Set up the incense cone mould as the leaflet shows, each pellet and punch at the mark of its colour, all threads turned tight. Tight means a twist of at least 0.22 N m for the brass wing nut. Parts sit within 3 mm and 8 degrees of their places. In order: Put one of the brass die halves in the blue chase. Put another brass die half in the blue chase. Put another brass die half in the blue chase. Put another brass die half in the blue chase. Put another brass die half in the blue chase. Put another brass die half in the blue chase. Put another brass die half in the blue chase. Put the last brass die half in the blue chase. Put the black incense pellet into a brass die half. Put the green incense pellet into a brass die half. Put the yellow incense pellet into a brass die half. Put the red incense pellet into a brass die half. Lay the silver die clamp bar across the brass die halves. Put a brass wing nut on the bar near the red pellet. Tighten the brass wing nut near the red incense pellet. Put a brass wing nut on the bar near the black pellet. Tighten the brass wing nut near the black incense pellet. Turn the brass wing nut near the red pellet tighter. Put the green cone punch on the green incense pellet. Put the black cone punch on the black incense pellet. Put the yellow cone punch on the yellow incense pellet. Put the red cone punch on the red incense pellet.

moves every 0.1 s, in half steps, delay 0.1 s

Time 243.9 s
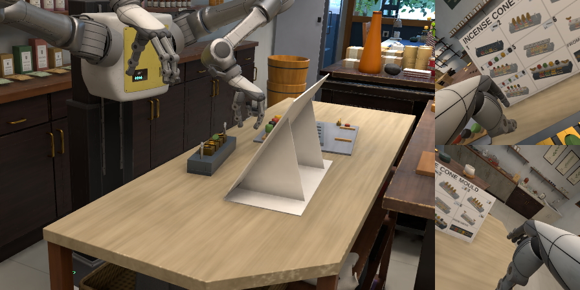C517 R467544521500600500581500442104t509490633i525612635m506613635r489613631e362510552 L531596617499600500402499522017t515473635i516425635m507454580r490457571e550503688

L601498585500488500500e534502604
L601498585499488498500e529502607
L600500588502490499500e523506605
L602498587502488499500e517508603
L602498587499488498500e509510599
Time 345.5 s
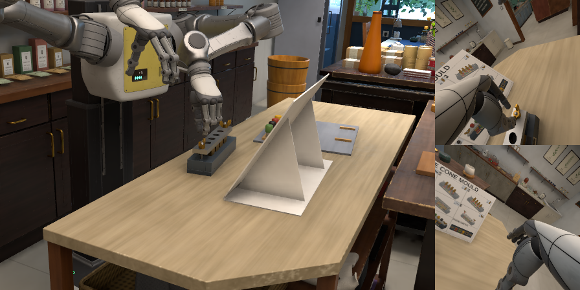C517 R467544521500600500581500442104t509490633i525612635m506613635r489613631e362510552 L494590572500600500455500589009t516468634i517431635m507453580r489456571e540523663

L499522491
L501526497
L499526503
L499518503500504500500
L499510503500534500500e514504515
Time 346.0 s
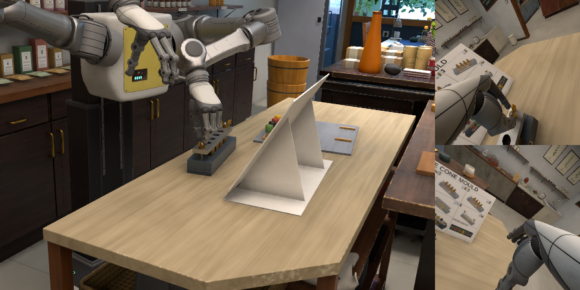C517 R467544520500600500581500442104t509490633i525612635m506613635r489613631e363510552 L494596570500600500449500586009t516468634i517431635m507453580r489456571e538527660

L499502503500568500500
L502498503498584501500
L502496503498588501500
L501496504498590501500e513476520
L499496503500590500500
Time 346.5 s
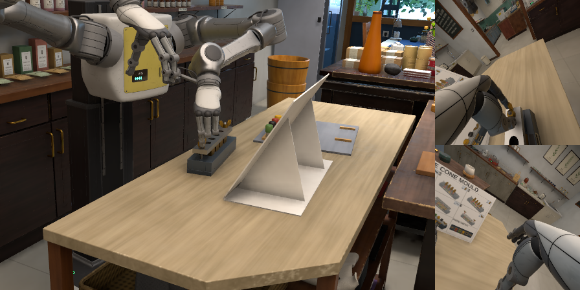C517 R467544521500600500581500442104t509490633i525612635m506613635r489613631e363510552 L494597570501600501501499600010t516468634i516430635m507453580r489456571e544527667

L501496502499584503500t500500501
L500496500499578503500e498536489
L501496502498580501500
L501496502500586500500
L501496502501590502500i500502500
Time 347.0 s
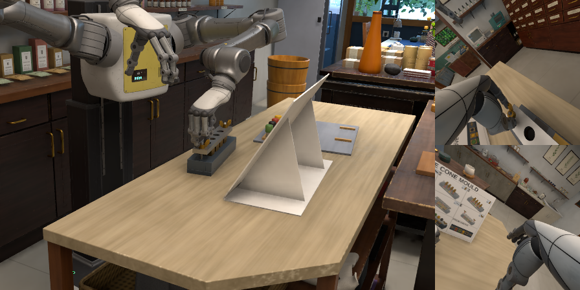C517 R466544521500600500581500442104t509490633i525612635m506613635r489613631e363510552 L494597570501600500568499573011t515469635i516430636m507453580r489456571e544529667

L500496500501590502500
L498498501501566502500t500499499
L498498501501532502500i501505499
L498496501500510500500
L498496501
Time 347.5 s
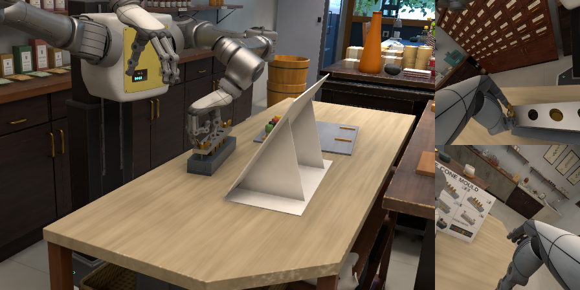C517 R467544520500600500581500442104t509490633i525612635m506613635r489613631e363510552 L494597570500600500598500522011t515468634i516429636m507453580r489456571e537541658

L499498503500500500500i501505499
Li501506499
Li501506498
Lt500498500
Li501506498
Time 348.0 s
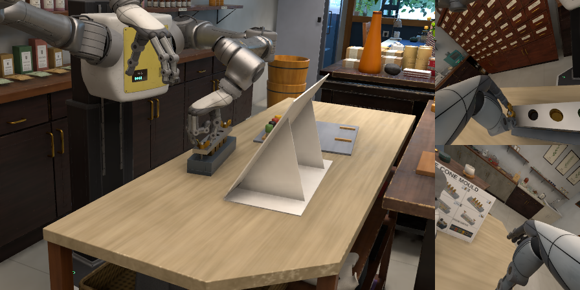C517 R466544521500600500581500442104t509490633i525612635m506613635r489613631e362510552 L494597570499600500597501522011t515468634i516430636m507453580r489456571e537542658

L499498503500500500500i501507498
hold
hold
hold
L499496503499474498500t500501500i501504499
L498492501499446498500t500502500i501503499
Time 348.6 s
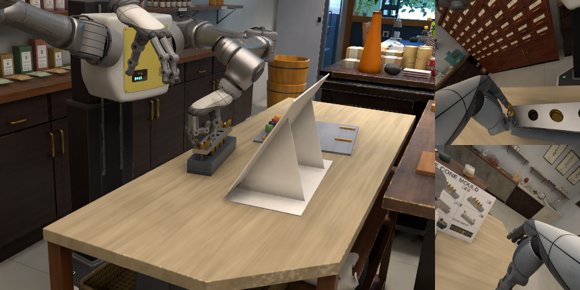C517 R466544521500600500581500442104t509490633i525612635m506613635r489613631e362510552 L494597570500600501597500525010t515469634i516430635m507453580r489456571e537541658

L501474504498456501500t500502499i501501499
L503456515498478501500i500499500e518460520
L512452540500478500500t500502500i500496501e533452543
L521462570500464500500i499496501e554446575
L528480587498450501500i499496501e559438598
